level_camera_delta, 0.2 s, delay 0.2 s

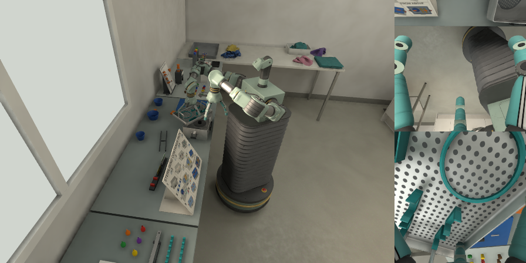R -34 1013 1507, 0 100 0, -67 0 74, 142, tips 0 -102 130, 95 55 130, -94 54 132. L 114 800 1194, 0 100 0, -37 0 93, 142, tips 0 82 147, 71 -41 147, -71 -41 147. Base. Camera 1143, 1 63 78, 100 -2 0

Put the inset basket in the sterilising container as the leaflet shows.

R536503473500435500500t500468466i505514481m494515480 L500500500 B500500500
